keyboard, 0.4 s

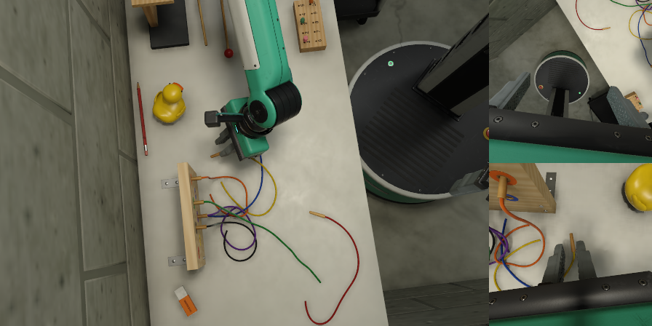R -50 899 191, -47 87 -17, -35 0 94, 17. L 312 540 25, 0 100 0, -79 0 62, 110. Camera 964, -1 99 17, 100 1 0

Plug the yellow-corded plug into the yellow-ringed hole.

R> f4 w1
